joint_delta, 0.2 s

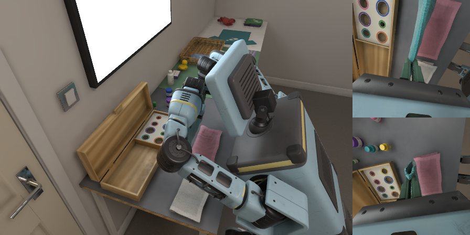R joints 154 53 -88 117 -67 102 -24, 441 -242 193, 8 0 -100, -100 0 -8, 4. L joints 148 4 -81 90 107 -100 -1, 444 -54 194, 9 0 -100, -100 -1 -9, 6. Torso joints 260. Base. Camera 205 697 899, 28 -71 -64, -93 -36 -2

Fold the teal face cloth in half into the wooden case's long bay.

R492439505479491484536497 L492559505543490492484502 B500500500
